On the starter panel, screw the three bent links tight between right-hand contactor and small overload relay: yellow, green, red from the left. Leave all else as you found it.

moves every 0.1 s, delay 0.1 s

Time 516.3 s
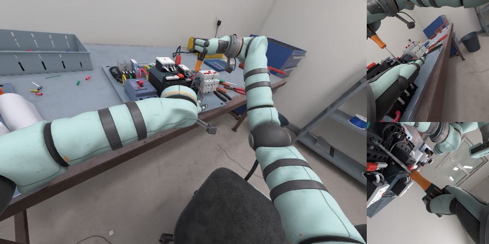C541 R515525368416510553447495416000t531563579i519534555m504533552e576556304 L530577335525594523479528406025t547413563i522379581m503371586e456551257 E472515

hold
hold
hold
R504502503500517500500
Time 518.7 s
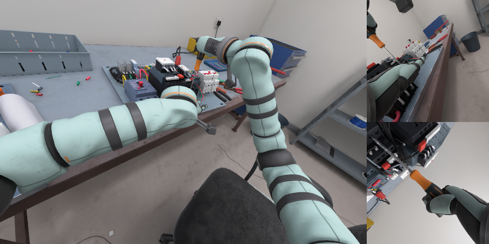C541 R526525373496510599400496497000t531563579i519534555m504533552e591568297 L530577335525594523479528406025t547413563i522379581m503371586e456551257 E472515

R488498498499459500500e498493503
R488496496499460501500e481493509
R486497494500459501500
R487497492500459501500
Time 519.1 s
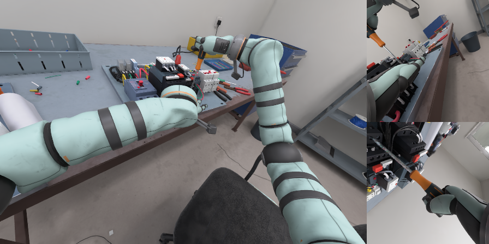C541 R519524371440511580420496441000t531563579i519534555m504533552e586563300 L530577334525594523479528406025t547413563i522379581m503371586e455550257 E472515

R489497490500462501500
R493496492501476501500
hold
hold
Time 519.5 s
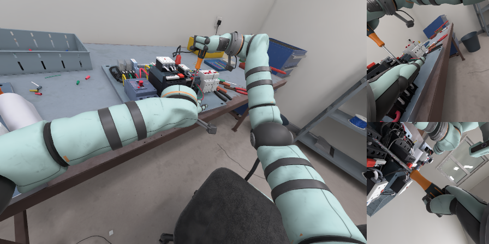C541 R515524368416509553447496415000t531563579i519534555m504533552e576554304 L530577334525594523479528406025t547413563i522379581m503371586e456550257 E472515

R500499498
hold
R500500498
R500502498
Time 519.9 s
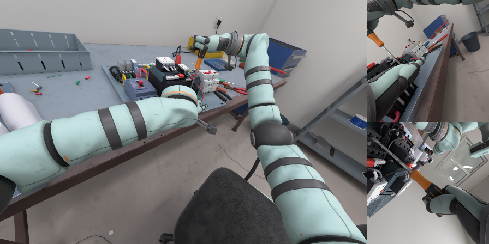C541 R515524368416510553446496416000t531563579i519534555m504533552e576554304 L530577334525594523479528406025t547413563i522379581m503371586e456550257 E472515

R500503498
R500504497
R502503499500507500500
R506504505499523499500
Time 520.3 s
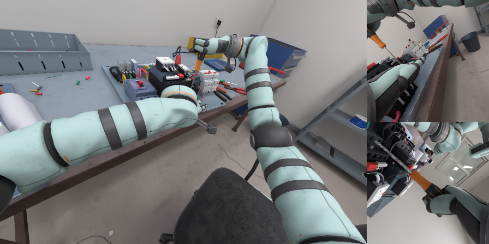C541 R516525368418510556443495418000t531563579i519534555m504533552e578557303 L530577335525594523479528406025t547413563i522379581m503371586e456551257 E472515

R510504508500536499500
R512504507501541500500
R512503504502541501500
R512503502502540501500e524507488
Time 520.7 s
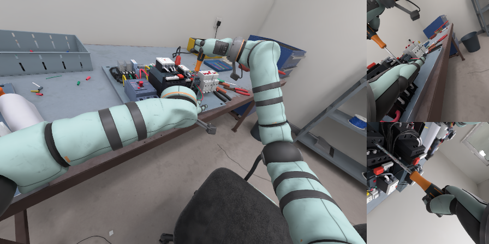C541 R522526373462512592408496462000t531563579i519534555m504533552e593565298 L530577335525594523479528406025t547413563i522379581m503371586e456551257 E472515

R512504499503539500500e506509495
R511504497503539500500e487515502
R511504497503540500500e471518507
R512503496502541500500e460517509
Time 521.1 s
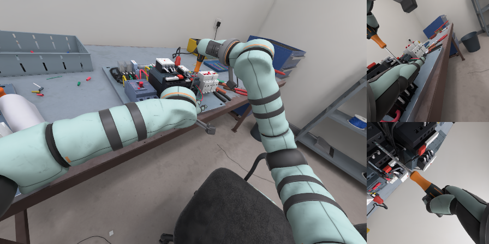C541 R529526373519512598402496519000t531563579i519534555m504533552e590569299 L530578335525594523479528406025t547413563i522379581m503371586e456551258 E472515

R512503493502542500500e452514509
R510503490503542499500
R506500490503534498500
R502495494502518498500
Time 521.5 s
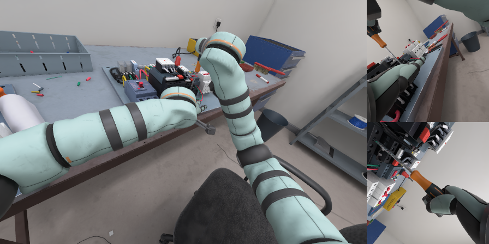C541 R536526369568512572428495569000t531563579i519534555m504533552e569572302 L530578335525594522479528406025t547413563i522379581m503371586e456551257 E472515

R498493499502498498500
R495493503502478498500
R492495505501465499500
R489497505500460500500
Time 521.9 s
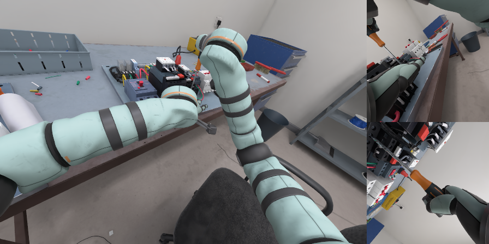C541 R533525370548510587413496549000t531563579i519534555m504533552e578570300 L530577335525594523479528406025t547413563i522379581m503371586e456550257 E472515

R487499505500459500500
R486499503500459500500
R487498501500459500500e527488492
R488497500500459500500e509492498
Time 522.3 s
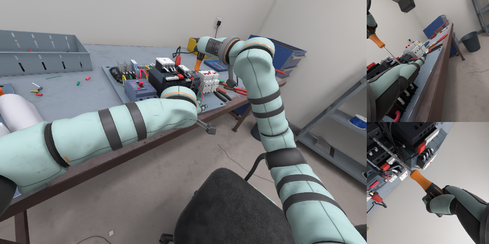C541 R525525373490511599401497490000t531563579i519534555m504533552e595565296 L530578335525594523479528406025t547413563i522379581m503371586e456551257 E472515

R488497498500460501500e488497506
R487497496499459501500e471497512
R486497493500459501500
R487497490500459501500
